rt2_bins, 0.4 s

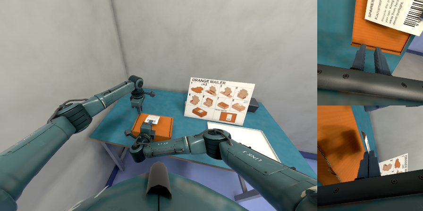R 505 47 143, 95 -18 -26, 25 -7 96, 0. L 595 119 149, 0 1 -100, -98 19 0, 19. Base. Head 0 42. Camera 113 1 630, 74 0 -67, 0 -100 0

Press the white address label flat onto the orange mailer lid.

0 123 129 94 128 128 128 255 118 64 109 128 128 128 210 128 128 128 128 128
